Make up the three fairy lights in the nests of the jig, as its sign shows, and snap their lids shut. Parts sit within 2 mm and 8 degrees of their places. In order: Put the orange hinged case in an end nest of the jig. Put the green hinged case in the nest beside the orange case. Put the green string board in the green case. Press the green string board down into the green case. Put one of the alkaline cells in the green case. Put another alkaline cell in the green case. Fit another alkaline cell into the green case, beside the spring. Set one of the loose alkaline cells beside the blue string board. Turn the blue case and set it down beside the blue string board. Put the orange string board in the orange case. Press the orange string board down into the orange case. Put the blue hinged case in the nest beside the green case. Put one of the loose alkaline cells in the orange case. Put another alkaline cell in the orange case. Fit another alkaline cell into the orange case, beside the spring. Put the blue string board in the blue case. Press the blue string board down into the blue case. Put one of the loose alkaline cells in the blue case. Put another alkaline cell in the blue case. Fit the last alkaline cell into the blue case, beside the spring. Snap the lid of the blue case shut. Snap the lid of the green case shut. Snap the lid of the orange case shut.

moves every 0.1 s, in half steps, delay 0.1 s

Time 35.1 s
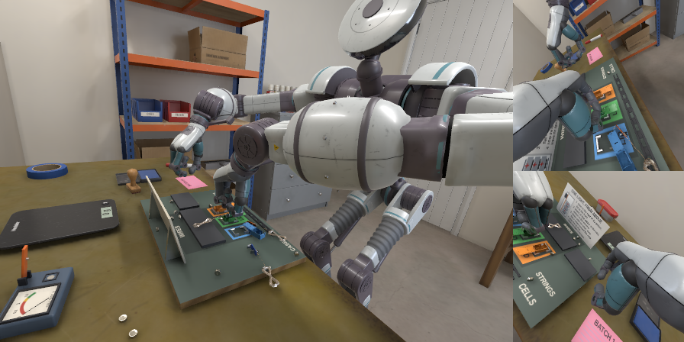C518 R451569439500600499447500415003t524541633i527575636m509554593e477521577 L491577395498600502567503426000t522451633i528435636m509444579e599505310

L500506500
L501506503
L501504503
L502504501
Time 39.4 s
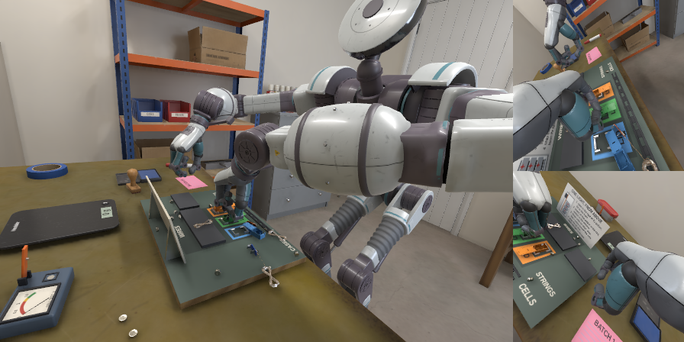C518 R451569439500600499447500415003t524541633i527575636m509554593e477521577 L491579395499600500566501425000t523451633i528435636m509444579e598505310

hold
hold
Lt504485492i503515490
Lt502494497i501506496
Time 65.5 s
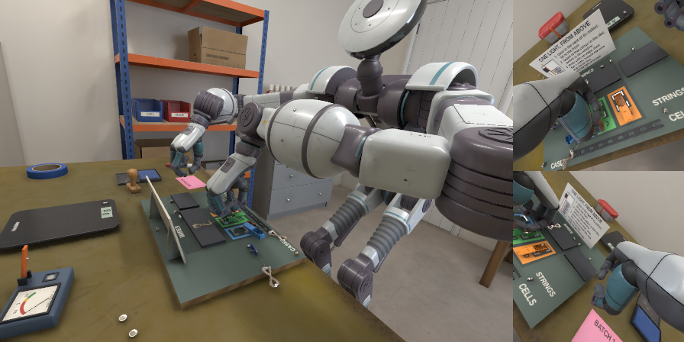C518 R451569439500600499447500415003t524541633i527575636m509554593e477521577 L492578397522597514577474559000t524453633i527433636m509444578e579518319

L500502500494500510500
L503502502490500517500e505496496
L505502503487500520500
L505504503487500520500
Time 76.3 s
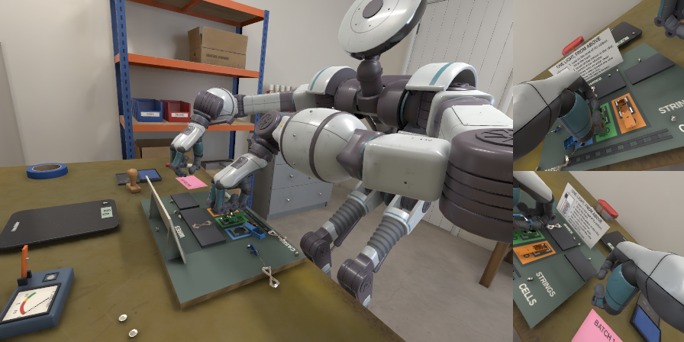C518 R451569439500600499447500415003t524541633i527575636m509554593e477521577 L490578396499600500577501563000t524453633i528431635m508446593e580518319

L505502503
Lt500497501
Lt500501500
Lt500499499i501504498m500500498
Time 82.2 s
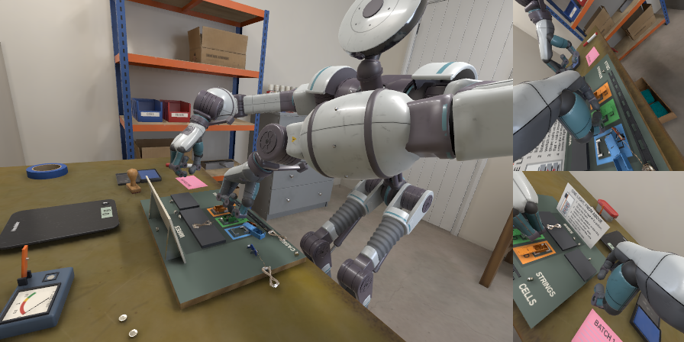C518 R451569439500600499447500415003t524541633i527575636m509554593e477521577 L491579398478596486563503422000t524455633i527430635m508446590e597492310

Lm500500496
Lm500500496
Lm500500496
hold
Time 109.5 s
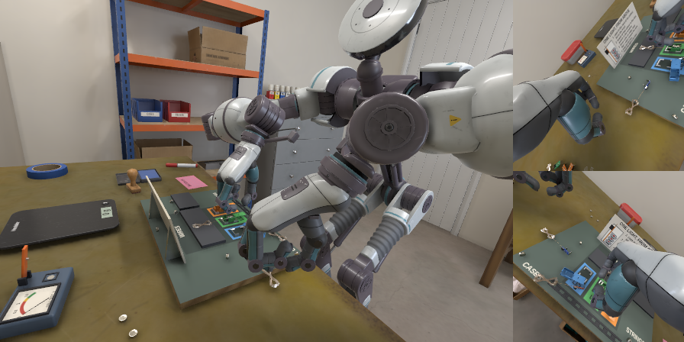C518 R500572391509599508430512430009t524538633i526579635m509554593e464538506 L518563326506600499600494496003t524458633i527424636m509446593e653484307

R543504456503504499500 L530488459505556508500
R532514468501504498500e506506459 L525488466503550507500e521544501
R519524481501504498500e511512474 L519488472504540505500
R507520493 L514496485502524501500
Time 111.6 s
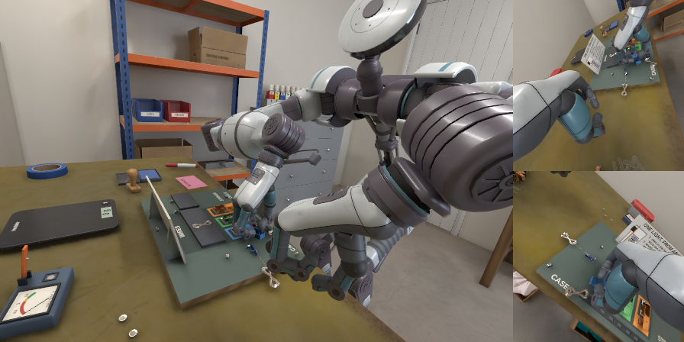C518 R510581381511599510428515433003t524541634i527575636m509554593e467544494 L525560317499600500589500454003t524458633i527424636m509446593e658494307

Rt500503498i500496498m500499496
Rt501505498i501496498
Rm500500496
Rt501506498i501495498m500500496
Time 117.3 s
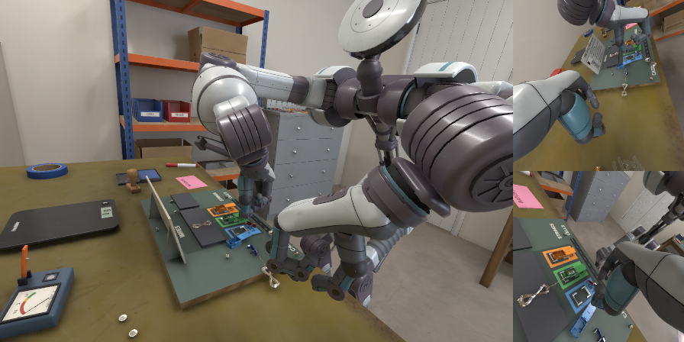C518 R508573389500600498554501584003t525541633i527575635m509554593e467489466 L525560317500600500589500454003t524458633i527424636m509446593e658494307

R504520512503522499500
R502518504501508498500
R500508500
hold
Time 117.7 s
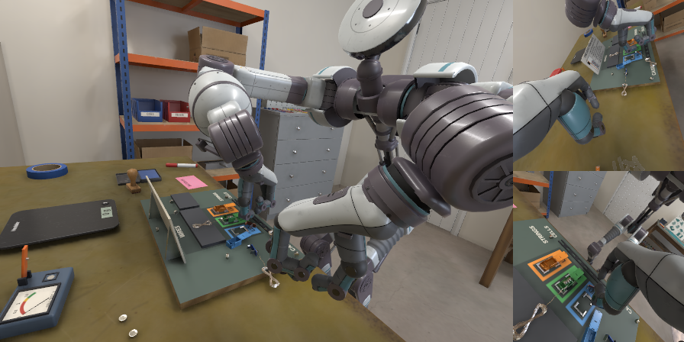C518 R509575390500600500562500578002t525542633i527575635m509554593e466491468 L525560317499600500589500454003t524458633i527424636m509446593e658494307

hold
R496514502
R492528505
R492532505
R496524502
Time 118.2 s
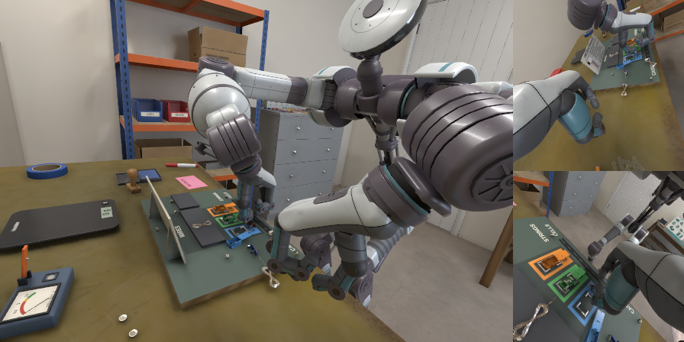C518 R508579391501600500562500578002t525542633i527575635m509554593e466493468 L525560317499600500589500454003t524458633i527424636m509446593e658494307

R499512502
hold
hold
R500500500t499503500i500497500
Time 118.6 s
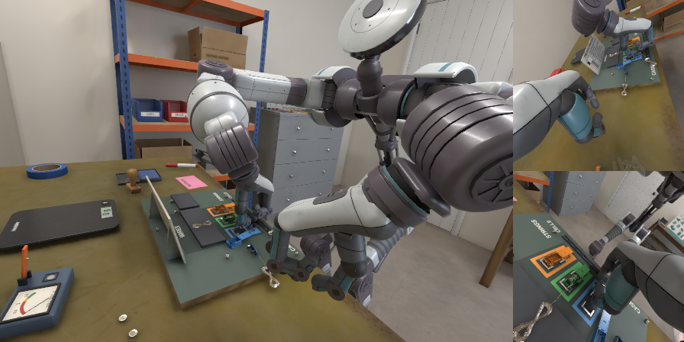C518 R508581391501600500562500578002t525542633i527575635m509554593e466494468 L525560317499600500589500454003t524458633i527424636m509446593e658494307

Rt499505500i500495500
hold
Rt500504500i500495500
Rt500503500i500495500
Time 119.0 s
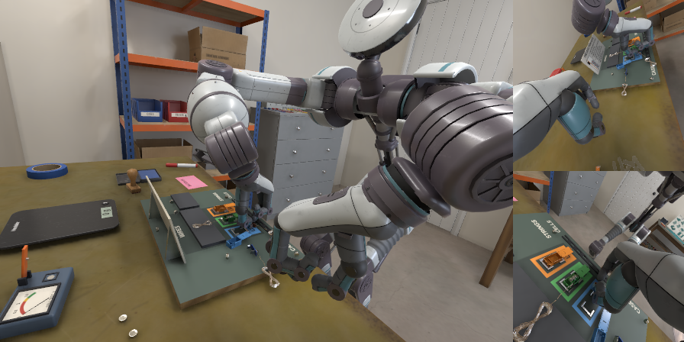C518 R508581391501600500562500578000t524546633i527571635m509554593e466494469 L525560317499600500589500454003t524458633i527424636m509446593e658494307

Rt500503500
Rt500504500i500496500
Rt501503498i501496498m500500499
Rt502510494i502490494m500500496
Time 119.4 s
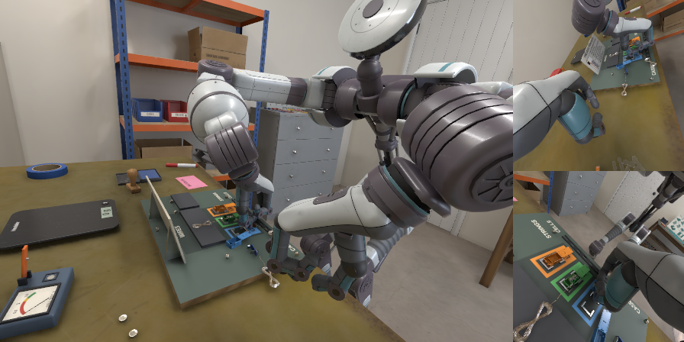C518 R508581391501600500562500578000t524549634i527567636m509554593e466494469 L525560317499600500589500454003t524458633i527424636m509446593e658494307

Rt501507496i501493496
Rt502512493i502488493m500500496
Rt503518489i504483489m500500496
Rm500500496
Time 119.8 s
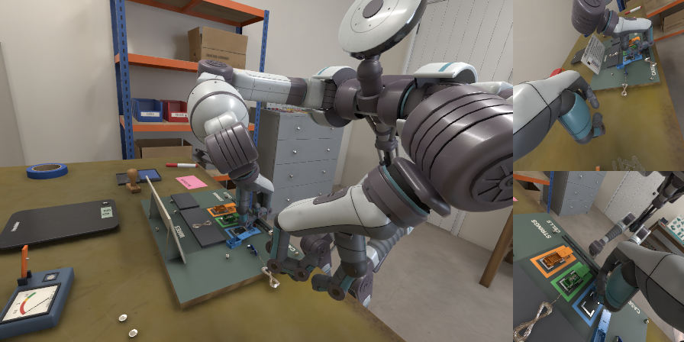C518 R508581391501600500562500578000t524550633i532565635m509555588e466494469 L525560317499600500589500454003t524458633i527424636m509446593e658494307

R501492498t503517490m500500496
R502476497m500500496
R511452493i504483488m500500496
R523432489m500500496
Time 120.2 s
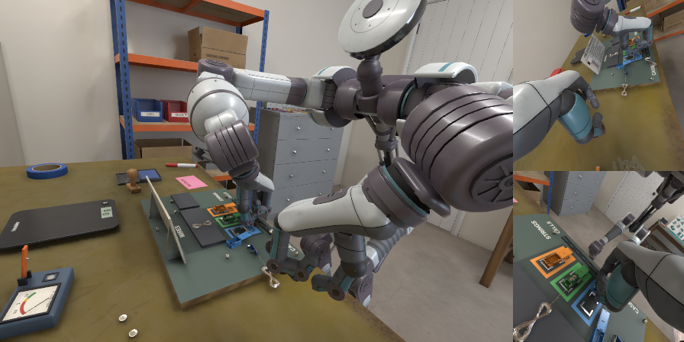C518 R508578391501600500562500579000t522550633i528566636m509555583e466492468 L525560317499600500589500454003t524458633i527424636m509446593e658494307

R532422482500502500500e510458483
R533424480500504500500m500501498e511454486
R518442485502518501500
R491468499502540501500
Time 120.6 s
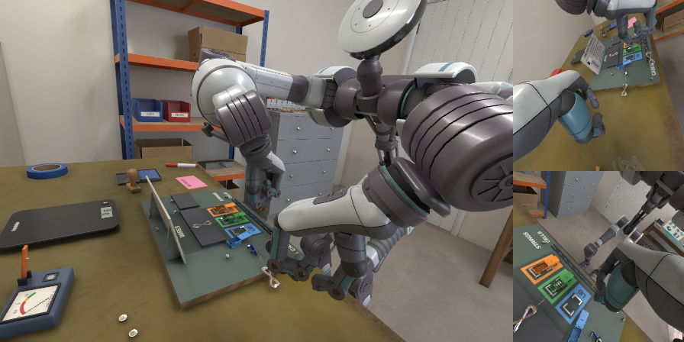C518 R514563387500600499564500577000t523550633i528565636m509555579e467483466 L525560317499600500589500454003t524458633i527424636m509446593e658493307

R462490512500564500500
R440500522496584502500
R431502528496596502500e464492623
R430502530496602502500
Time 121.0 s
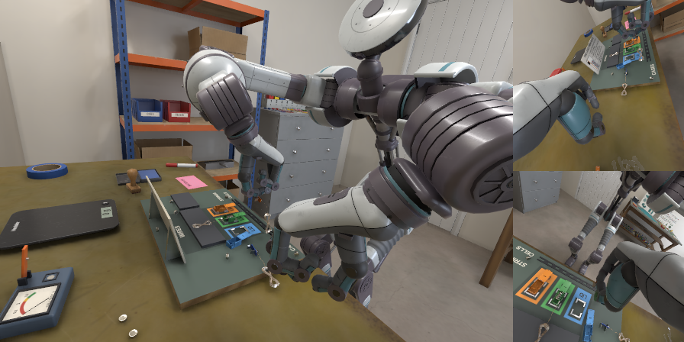C518 R506560390498600500592502539000t523550633i528565636m509556579e462482484 L525560317499600500589500454003t524458633i527424636m509446593e658493307

R431500528495602504500
R431502528495602504500
R430502530493602503500
R430504530492602505500e504464624
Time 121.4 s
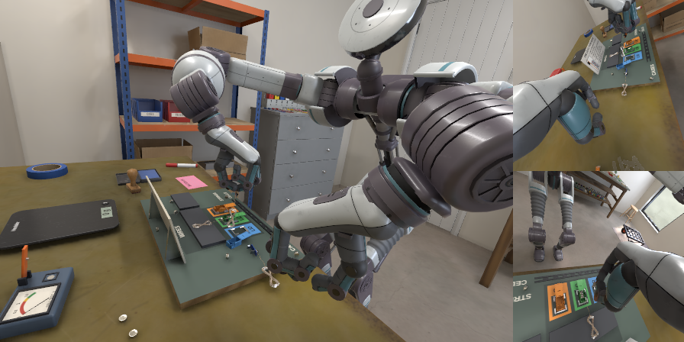C518 R492560395495600501595505470000t523550633i528565636m509556579e458479510 L525560317499600500589501454003t524458633i527424636m509446593e658493307

R433502529491598506500e513448613
R438500528490592505500e520438590
R451506522491574504500
R471518517493548503500
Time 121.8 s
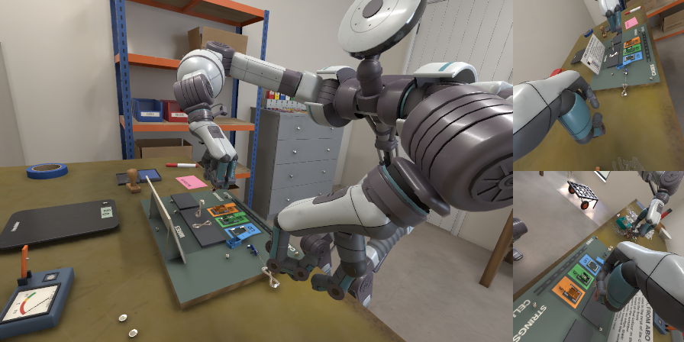C518 R479561400492600501556505417000t523550633i528565636m509556579e461468527 L525560317499600500589501454003t524458633i527424636m509446593e658493307

R493532515497524501500
R515540518
R531544522499502502500
R537546523e498512508
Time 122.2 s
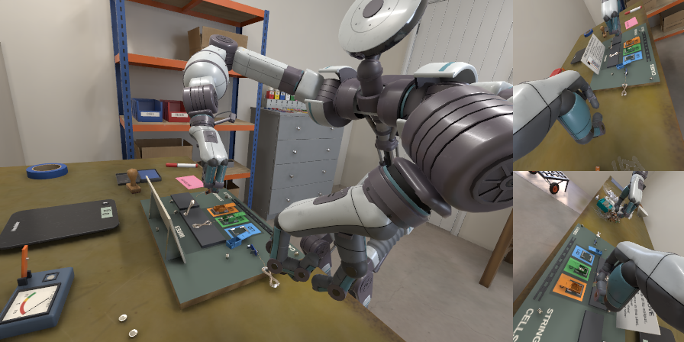C518 R479567404492600501542504409000t523550633i528565636m509556579e462466529 L525560317499600500589500454003t524458633i527424636m509446593e658493307

R532544520t503518489e494528510
R521544515
R509530508
R505516503
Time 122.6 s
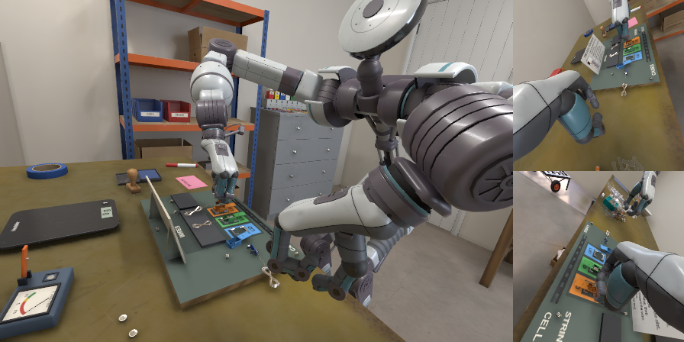C518 R484576407491600500542504409000t522550633i528565636m509556579e461470530 L525560317499600500589500454003t524458633i527424636m509446593e658494307

hold
hold
hold
hold
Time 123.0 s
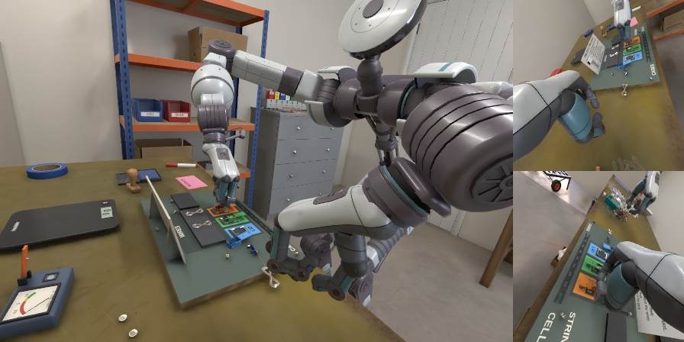C518 R485577407491600500542504409000t522550633i528565636m509556579e461470530 L525560317499600500589500454003t524458633i527424636m509446593e658494307

R497504501491504504500e500512523
R496504502481508507500e501524540
R498504503482508506500
hold
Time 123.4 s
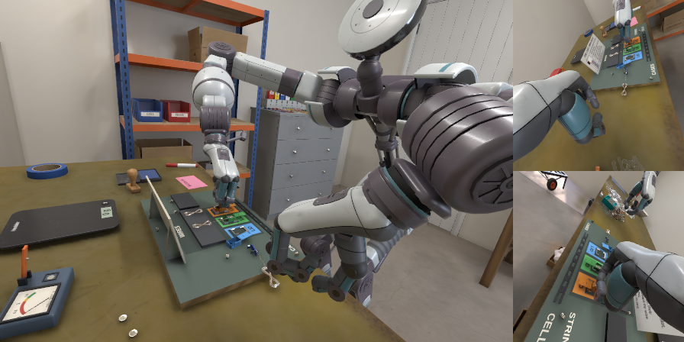C518 R484578407488599493539498408000t522550633i528565636m509556579e461473535 L525560317499600500589500454003t524458633i527424636m509446593e658494307

hold
hold
Rt502517489i504482487
hold
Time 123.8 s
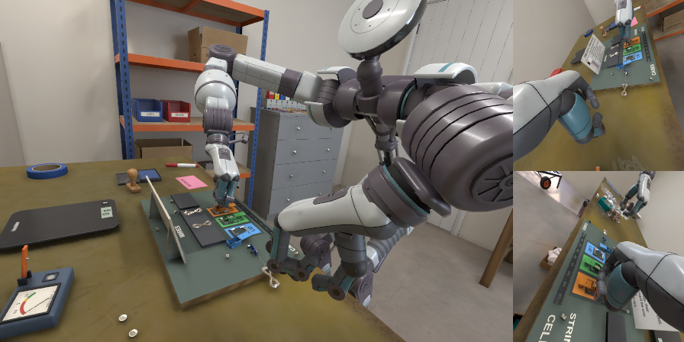C518 R484578407488599491538496407000t522550633i528565636m509556579e461473535 L525560317499600500589500454003t524458633i527424636m509446593e658494307

R500500500499498502500e499506502
R501500498497496505500e499512506
R503502499496496507500e498520511
R502504501e498524511
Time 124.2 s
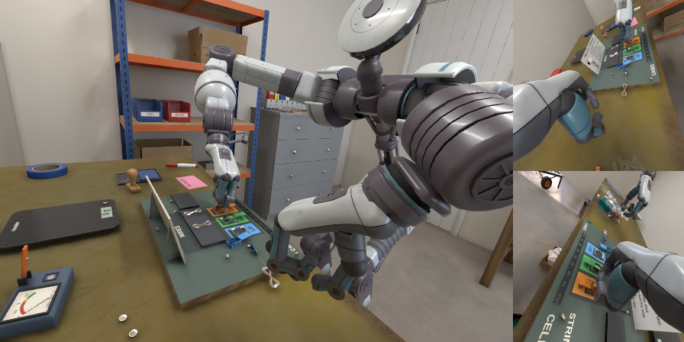C518 R484578407486598490539496408000t522550633i528565636m509556579e461476537 L525560317499600500589500454003t524458633i527424636m509446593e658494307

R500502500e497526512
R502504501e499526509 Le502502501
R502502501e498524511
R503508502e496526510
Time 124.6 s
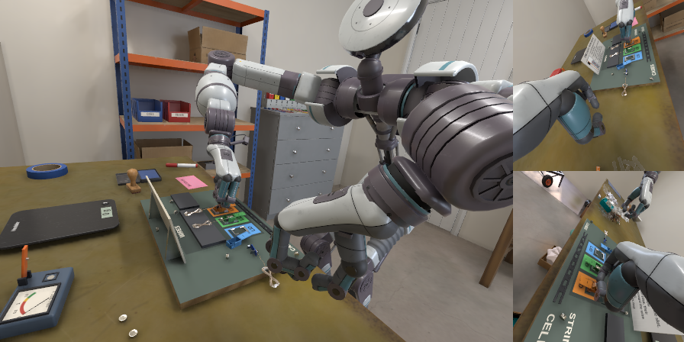C518 R484579407485598489540496408000t522550633i528565636m509556579e461481539 L525560317499600500589500454003t524458633i527424636m509446593e658494307

R498502499e499522509
R499508502e499526506
Re500522504
Le500500500
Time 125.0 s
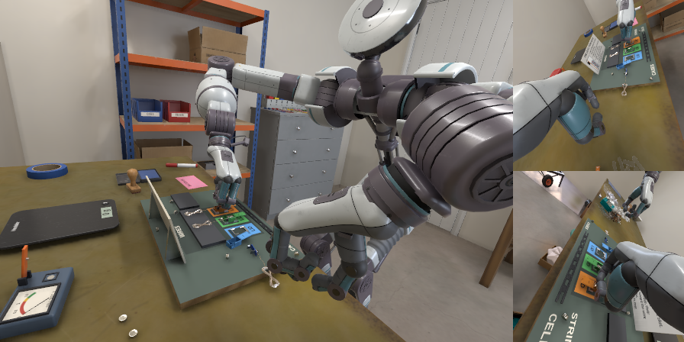C518 R484579407485598489540496408000t522550633i528565636m509556579e460485541 L525560317499600500589500454003t524458633i527424636m509446593e658493307

hold
hold
hold
hold
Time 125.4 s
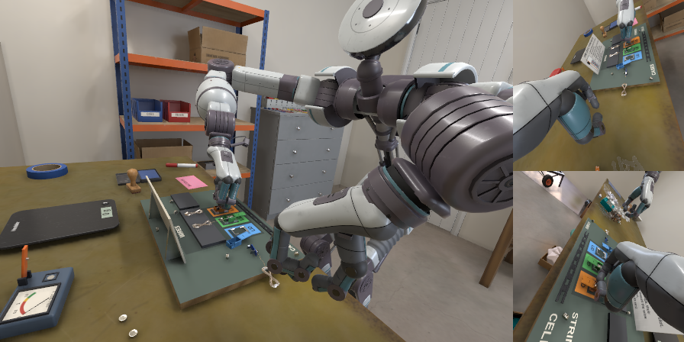C518 R484579407485598489540496408000t522550633i528565635m509556579e460486541 L525560317499600500589500454003t524458633i527424636m509446593e658494307

Rt501512493i502488492
Rt500503499i500497499
Rt500499500i499501500
Ri499501500
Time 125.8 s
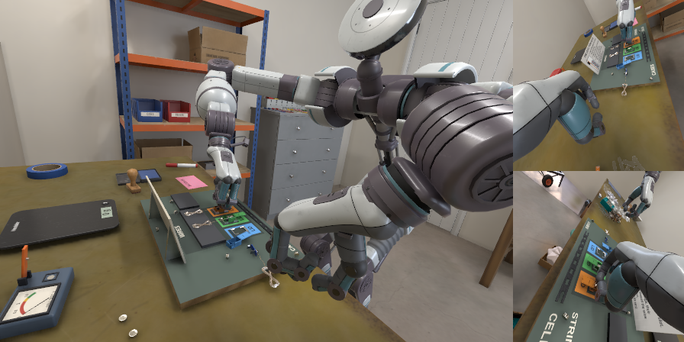C518 R484579407485598489540496408000t520550633i529565635m509556579e460486541 L525560317499600500589500454003t524458633i527424636m509446593e658494307

Rt501498500i500502500
Rt502496500i499505500m500499506
Rt503493500i499508500m500498509
Ri498509500m500498509
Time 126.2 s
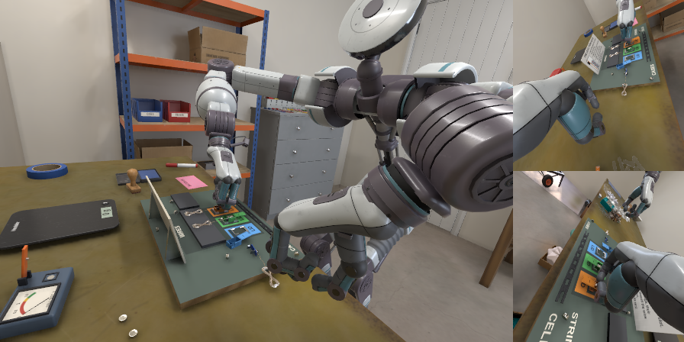C518 R484579407485598489540496408000t522547633i528569635m509555582e460486541 L525560317499600500589500454003t524458633i527424636m509446593e658494307

Ri499505500m500500507
Rm500501505
R500500500504500498500
R498496499508500491500
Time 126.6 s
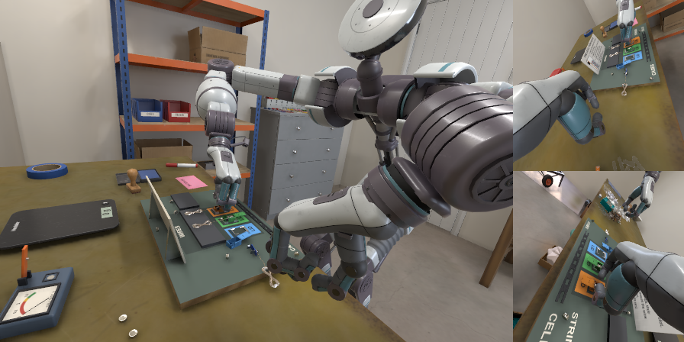C518 R484580407485598489540496408002t524542633i526575635m509554591e460486541 L525560317499600500589500454003t524458633i527424636m509446593e658494307

R495490497513500482500m500500501
R495488497514500478500
R497490493513500480500e496500476
R501496487508500486500
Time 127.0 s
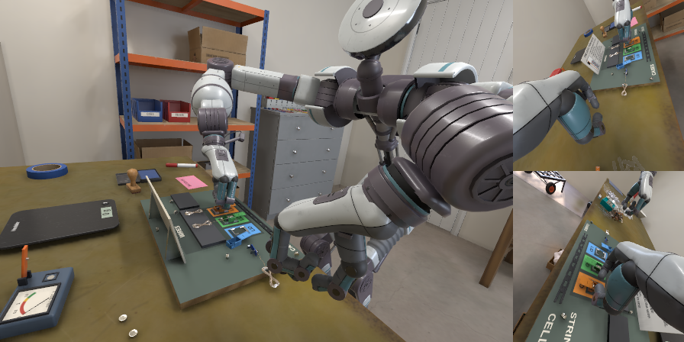C518 R484578407497600497540499408003t524542633i526575635m509554593e460486537 L525560317499600500589500454003t524458633i527424636m509446593e658494307

R504500479
R502508485
R501512494
R499516502
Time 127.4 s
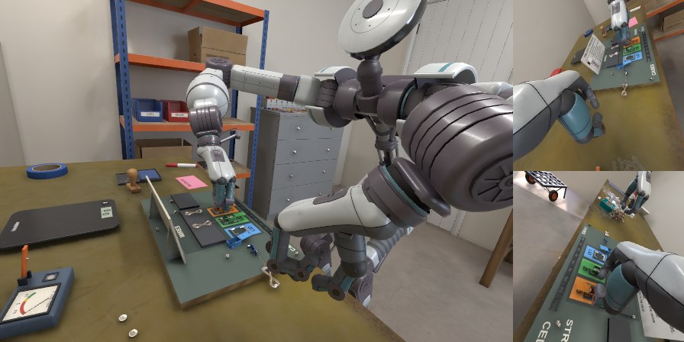C518 R485578404501600500540500408003t524542633i526575635m509554593e459486533 L525560317499600500589500454003t524458633i527424636m509446593e658494307

R500518500
R500518500
R500516500
hold
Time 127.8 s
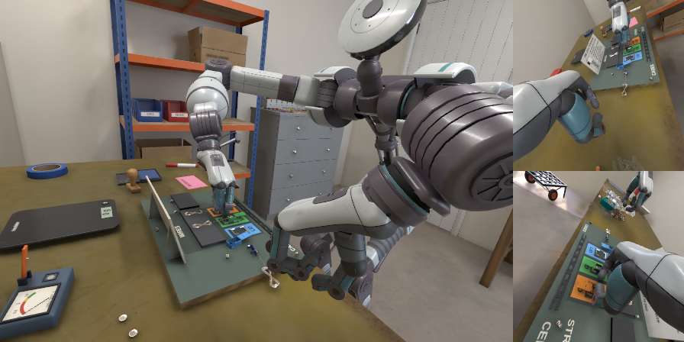C518 R485581404501600500540499408002t524543632i526575635m509554593e459487533 L525560317499600500589500454003t524458633i527424636m509446593e658494307

hold
Rt501498502
hold
R500506500t501494503i499503500
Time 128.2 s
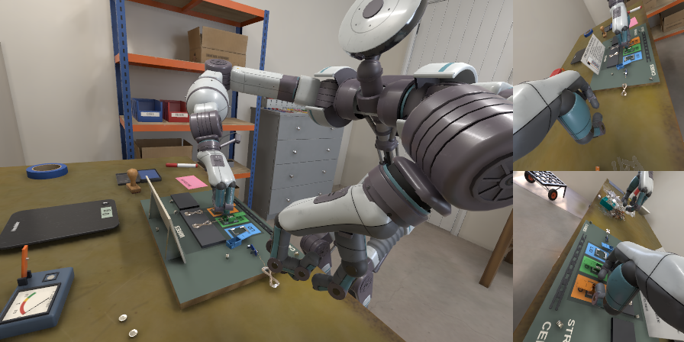C518 R485581404501600499540499408002t524543632i527575635m509554593e459487533 L525560317499600500589500454003t524458633i527424636m509446593e658494307

R500492500t501492503i499505500
R501478494t501491503
R507466476501494498500t501493502i500502500
R513466452505488496500t500500499
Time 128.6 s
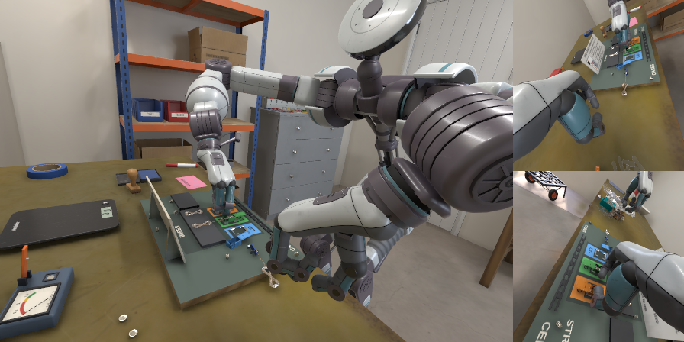C518 R485578403501600500540500408012t525535635i526580635m509554593e459486532 L525560317500600500589500454003t524458633i527424636m509446593e658494307

R522478422508482491500t499503499
R528488397509476489500
R532494386508474486500
R531494388507474488500
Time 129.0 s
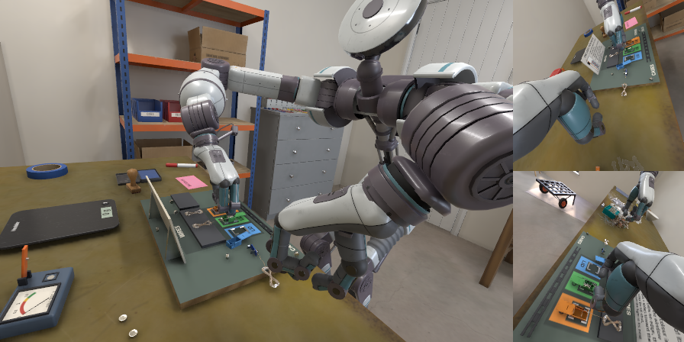C518 R490574387507600506553501415010t524537634i526580635m509554593e457491509 L525560317500600500589500454003t524458633i527424636m509446593e658494307

R527494402505478489500
R523500420504482490500
R513514452501490494500
R507522476501494498500e508510465
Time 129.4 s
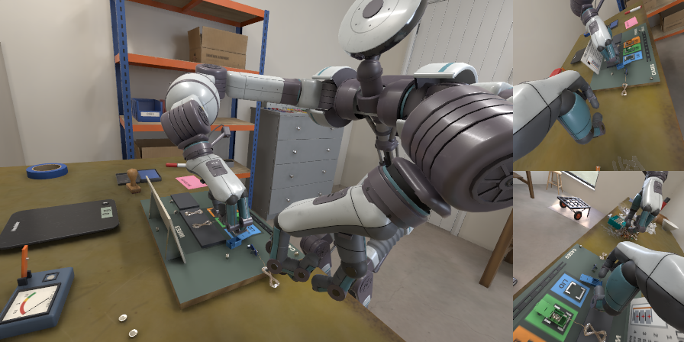C518 R496573369514598511565500424010t524537634i526580635m509554593e459497489 L525560317500600500589500454003t524458633i527424636m509446593e658494307

R501516494e503502488
hold
hold
hold
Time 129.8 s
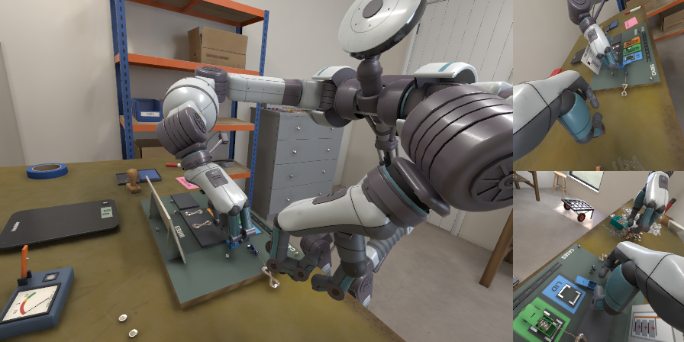C518 R497576367514598512566500425010t524537634i526580635m509554593e459498487 L525560317499600500589500454003t524458633i527424636m509446593e658494307

R504512505
R509524508
R507528507
R505520503
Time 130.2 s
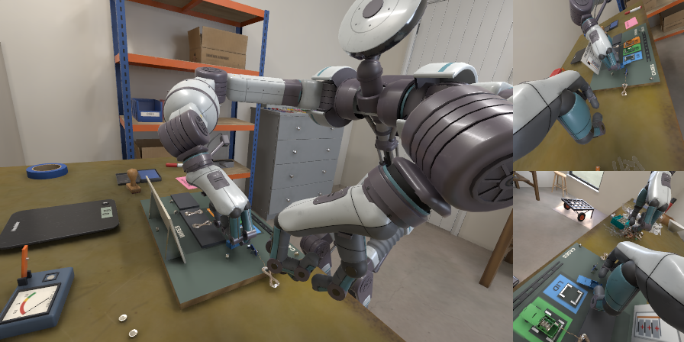C518 R498579368513598511566500425010t524537634i526580635m509554593e459499488 L525560317499600500589500454003t524458633i527424636m509446593e658494307

R502512501
hold
hold
Ri500498500
